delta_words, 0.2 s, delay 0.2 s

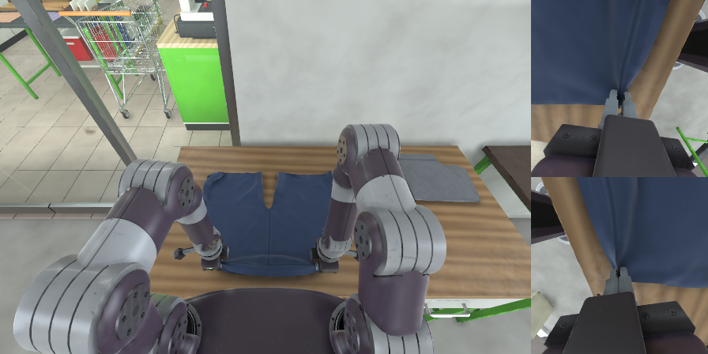R 182 797 259, 0 100 1, 0 -1 100, 5. L -158 793 267, -1 100 3, 0 3 -100, 11. Base. Head 0 52. Camera 1048, 0 78 62, 100 0 0

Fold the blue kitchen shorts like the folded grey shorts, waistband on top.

R down 24 away 4 tipnear 1 close 1 L down 25 away 3 tipnear 2 close 5 B500500500
